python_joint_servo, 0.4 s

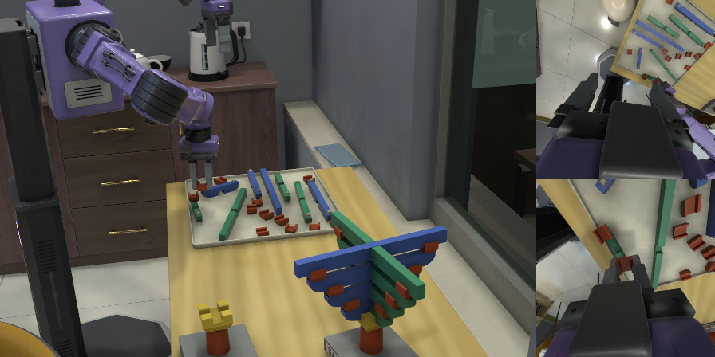R joints 52 82 92 142 -97 -87 28, 282 -254 96, 0 0 -100, 89 -46 0, 26. L joints 131 7 71 90 102 97 -138, 421 -54 402, 0 0 -100, 0 -100 0, 94. Torso joints 805. Base. Camera -189 -1789 772, 36 85 -39, 91 -41 -4
right.servo_j([0.902, 1.425, 1.608, 2.474, -1.691, -1.520, 0.482])
right.gripper.move(0.026)
left.servo_j([2.293, 0.130, 1.237, 1.567, 1.786, 1.687, -2.402])
left.gripper.move(0.094)
torso.move(0.805)
base.move(0.000, 0.000, 0.000)

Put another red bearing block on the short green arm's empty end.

right.servo_j([0.857, 1.554, 1.540, 2.493, -1.819, -1.371, 0.094])
right.gripper.move(0.000)
